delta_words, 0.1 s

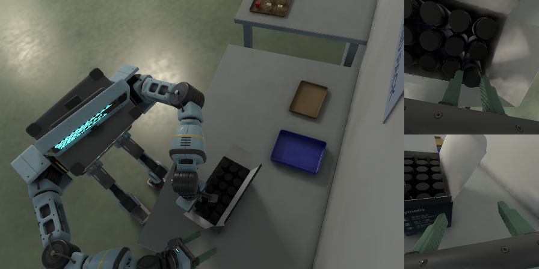R -158 1161 232, 77 43 46, 62 -39 -67, 85. L -194 1184 378, -1 100 -2, -56 -2 -83, 29. Base. Camera 2136, -12 86 49, 99 14 0

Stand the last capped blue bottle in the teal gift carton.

R right 0 L down 3 close 4 B500500500
